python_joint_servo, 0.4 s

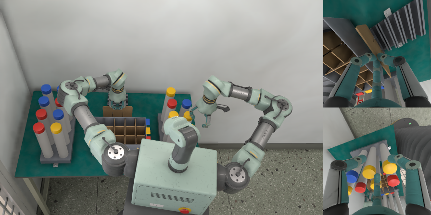R joints 100 34 -86 121 -117 116 87, 402 -120 1081, 0 0 -100, -79 61 0, 58, tips 0 -37 147, 32 18 147, -32 19 147. L joints 89 47 -108 91 -115 84 31, 525 306 893, 0 0 -100, 98 19 0, 0, tips 0 8 146, 5 -5 146, -6 -5 146. Torso joints 413. Base. Camera -455 118 2264, 60 -3 -80, 11 -99 12
right.servo_j([1.739, 0.592, -1.498, 2.106, -2.037, 2.017, 1.515])
right.gripper.move(0.058)
right.move_thumb(0.000, -0.037, 0.147)
right.move_index(0.032, 0.018, 0.147)
right.move_middle(-0.032, 0.019, 0.147)
left.servo_j([1.554, 0.826, -1.890, 1.586, -2.014, 1.462, 0.533])
left.gripper.move(0.000)
left.move_thumb(0.000, 0.008, 0.146)
left.move_index(0.005, -0.005, 0.146)
left.move_middle(-0.006, -0.005, 0.146)
torso.move(0.413)
base.move(0.000, 0.000, 0.000)

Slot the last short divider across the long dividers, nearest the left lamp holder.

right.move_index(0.032, 0.019, 0.147)
right.move_middle(-0.031, 0.019, 0.147)
left.servo_j([1.770, 0.873, -1.894, 1.678, -1.964, 1.660, 0.374])
left.gripper.move(0.022)
left.move_thumb(0.000, -0.013, 0.133)
left.move_index(-0.019, 0.011, 0.126)
left.move_middle(0.018, 0.011, 0.126)
